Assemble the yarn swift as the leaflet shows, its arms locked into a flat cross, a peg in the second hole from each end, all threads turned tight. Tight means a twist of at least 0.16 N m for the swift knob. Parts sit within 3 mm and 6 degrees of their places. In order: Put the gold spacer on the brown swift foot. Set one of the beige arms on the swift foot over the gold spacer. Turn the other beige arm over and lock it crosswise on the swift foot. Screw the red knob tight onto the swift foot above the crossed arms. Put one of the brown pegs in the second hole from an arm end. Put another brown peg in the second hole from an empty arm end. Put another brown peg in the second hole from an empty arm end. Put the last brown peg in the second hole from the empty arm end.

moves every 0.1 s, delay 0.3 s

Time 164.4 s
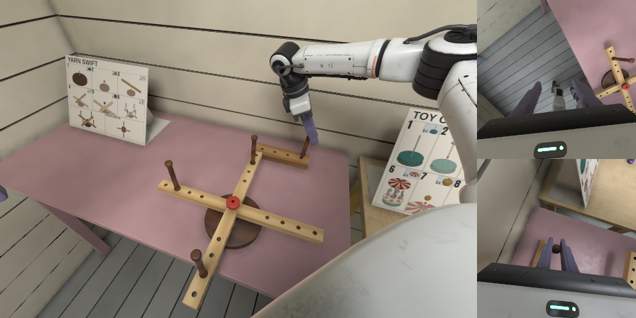C546 R561601371547588492479502402018e584527328 L406562285500600500568500573080e380515218 E470545

R486490448498516501500
R485492447498516501500
R485494447498516500500
R485496447498516499500
R485498447498515499500
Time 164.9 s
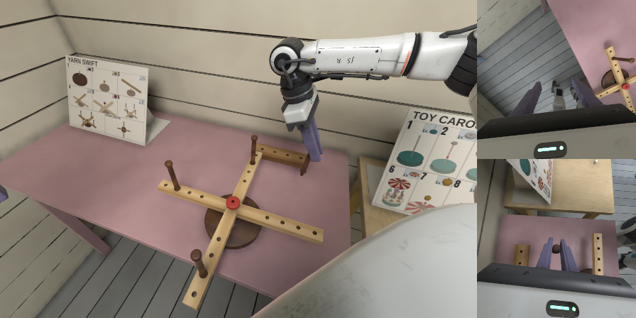C546 R553595343541589479452501412018e592525324 L406562285500600500568500573080e380515218 E470545

R485499447498515499500e505497497
R486500448497515499500
R487500456497513499500
R490501466498510499500
R495500481498506500500
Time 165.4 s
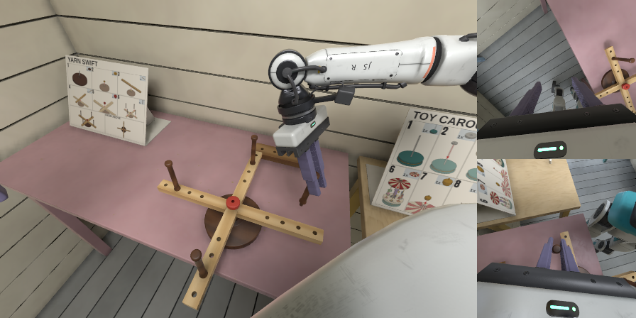C546 R545594314535588467430501429018e595525322 L406562285500600500568500573080e380515218 E470545

R498500494
hold
hold
R498504502501500499500
R498507503
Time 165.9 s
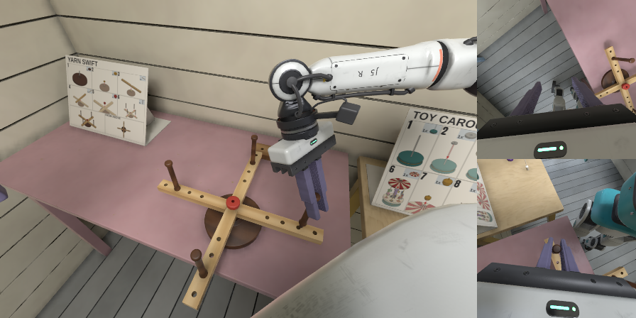C546 R542594305532587462423500436018e595525322 L406562285500600500568500573080e380515218 E470545

R499509503500500499500
R499509501
R500509500
R500509500
R500510500
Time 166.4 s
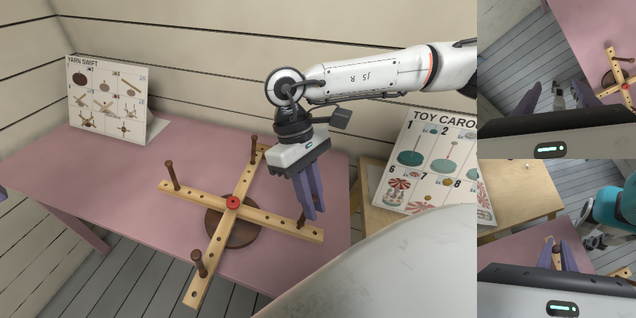C546 R542597306533586462423501436018e593526323 L406562285500600500568500573080e380515218 E470545

R500511500
R500507500
hold
hold
hold
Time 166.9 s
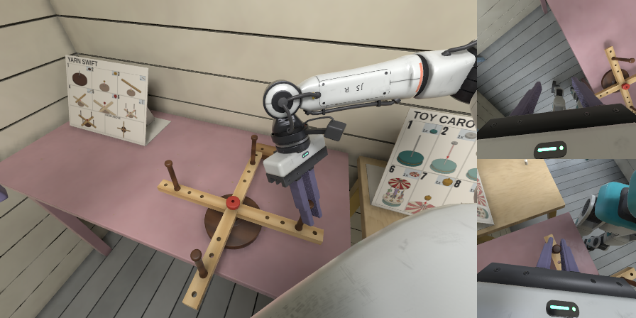C546 R542602306533586462423501436018e593528324 L406562285500600500568500573080e380515218 E470545

R500500500500500500519
hold
hold
hold
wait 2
R499498501
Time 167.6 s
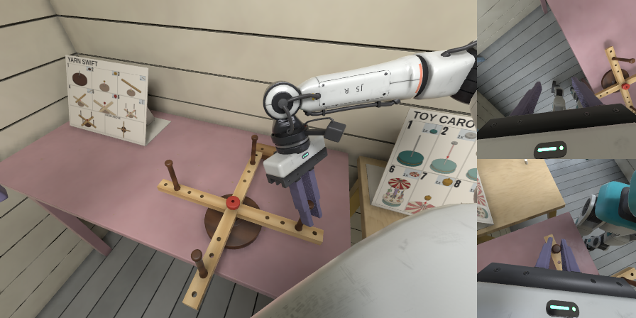C546 R542602306533586462423501436032e593528324 L406562285500600500568500573080e380515218 E470545

R497488503
R495475505500500500540
R492465507502500502540
R488458509504500503540e498482498
R483457510507500506540e499477496
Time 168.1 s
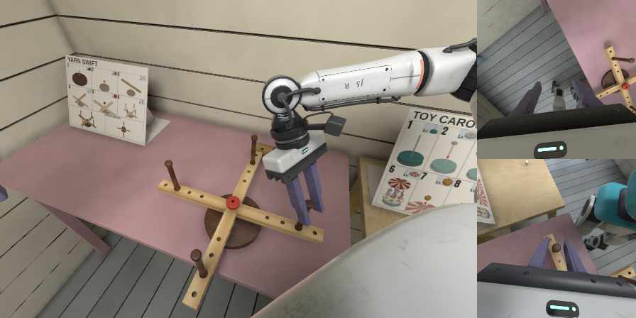C546 R541597307533587462423501436037e592526324 L406562285500600500568500573080e380515218 E470545

R478458511511500509520
R476461511513500511500
R474466511513500511500
R470473512513500511500
R466481514512500511500
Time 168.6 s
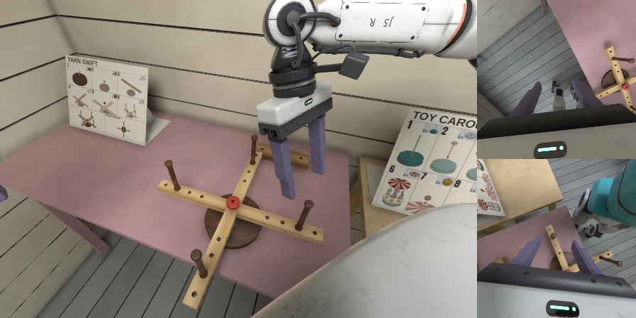C546 R531573313520596478423501436080e592515322 L406562285500600500568500573080e380515218 E470545

R468490514510500510500
R473497512508500507500
R485500506505500504500
R495501502
hold
